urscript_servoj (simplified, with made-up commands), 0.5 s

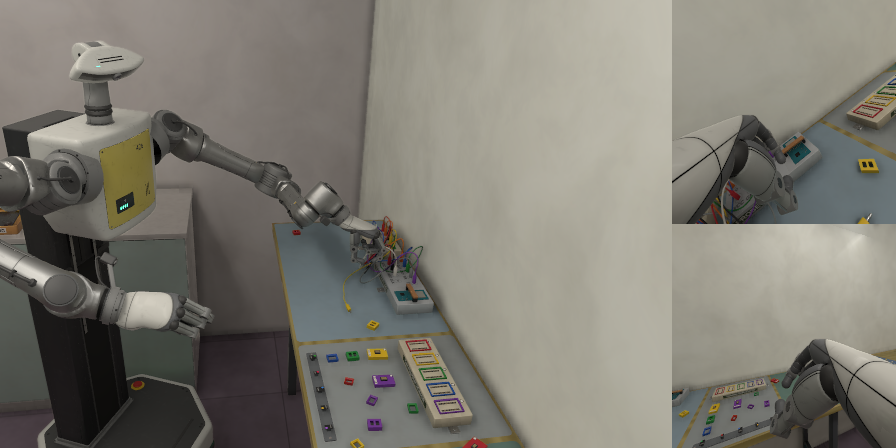R joints 26 115 -51 113 -118 -15 -99, 537 -419 281, 43 60 -67, 90 -22 38, 8, tips 17 33 122, 19 68 124, 7 46 80, -11 44 71. L joints 47 42 -51 101 18 -75 78, 748 189 128, 21 -9 -97, -95 -24 -18, 9, tips 17 -33 122, 18 -69 124, 7 -47 80, -11 -44 71. Torso joints 748. Base. Camera 967 -1196 901, -21 88 -42, 97 25 5
right: servoj([0.4584, 1.9996, -0.8835, 1.9727, -2.0617, -0.2645, -1.7263])
right: rq_move(235)
right: set_thumb([0.017, 0.033, 0.122])
right: set_index([0.019, 0.068, 0.124])
right: set_middle([0.007, 0.046, 0.080])
right: set_ring([-0.011, 0.044, 0.071])
left: servoj([0.8133, 0.7254, -0.8914, 1.7668, 0.3225, -1.3117, 1.3617])
left: rq_move(232)
left: set_thumb([0.017, -0.033, 0.122])
left: set_index([0.018, -0.069, 0.124])
left: set_middle([0.007, -0.047, 0.080])
left: set_ring([-0.011, -0.044, 0.071])
set_torso([0.748])
set_base([0.000, 0.000, 0.0000])

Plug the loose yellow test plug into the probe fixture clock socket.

right: servoj([0.4585, 1.9991, -0.8804, 1.9718, -2.0677, -0.2609, -1.7189])
right: set_thumb([0.017, 0.033, 0.123])
right: set_middle([0.007, 0.047, 0.080])
left: servoj([0.5186, 0.6697, -0.7479, 1.8811, 0.1961, -1.1329, 1.6987])
left: rq_move(233)
left: set_index([0.019, -0.068, 0.124])
left: set_middle([0.007, -0.048, 0.080])
left: set_ring([-0.011, -0.044, 0.070])
set_torso([0.747])
set_base([0.000, 0.000, 0.0004])
